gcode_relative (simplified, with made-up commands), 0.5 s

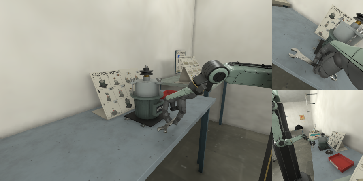R -71 449 61, -10 9 -99, 27 96 6, 11, tips 19 41 148, 31 72 149, 7 71 149, -13 51 67. Base. Camera -614 366 337, 88 42 -24, 42 -91 -4

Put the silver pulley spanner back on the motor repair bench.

G91 G1 X0.6 Y-0.8 Z-32.9 A0.0 B0.0 C0.0 S0.2
